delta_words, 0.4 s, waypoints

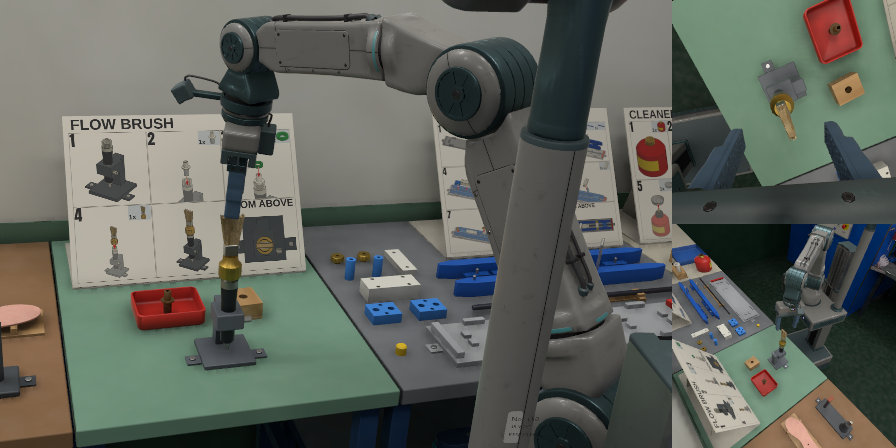R -105 462 1188, -8 99 8, -2 -8 100, 70. Base. Camera 730, 3 38 92, 100 -8 0

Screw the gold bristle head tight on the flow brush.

R right 47 up 34 near 41 tipaway 9 tipleft 10 B500500501
